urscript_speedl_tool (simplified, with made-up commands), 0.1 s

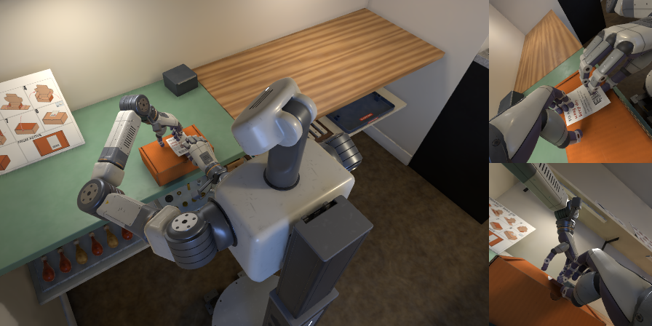R -185 919 820, -56 48 68, -31 -88 37, 21, tips 16 27 124, 21 63 125, 1 63 124, -15 61 121, -28 64 109. L -252 930 873, -7 100 -6, -77 -9 -63, 47, tips 15 -16 124, 21 -77 126, 4 -77 125, -12 -78 122, -27 -81 109. Base. Camera 1873, 2 77 64, 100 -3 0

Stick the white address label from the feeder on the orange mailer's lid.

right: speedl(in_tool([0.006, -0.025, -0.057, 0.00, 0.00, 0.00]), a=5)
right: rq_move(182)
right: set_thumb([0.000, 0.000, 0.000])
right: set_index([0.000, 0.000, 0.000])
right: set_middle([0.000, 0.000, 0.000])
right: set_ring([0.007, 0.015, 0.002])
right: set_little([0.000, 0.000, 0.000])
left: speedl(in_tool([0.000, 0.000, 0.000, 0.00, 0.00, 0.00]), a=5)
left: rq_move(126)
left: set_thumb([0.000, 0.000, 0.000])
left: set_index([0.000, 0.000, 0.000])
left: set_middle([0.000, 0.000, 0.000])
left: set_ring([0.000, 0.000, 0.000])
left: set_little([0.000, 0.000, 0.000])
set_base([0.000, 0.000, 0.00])
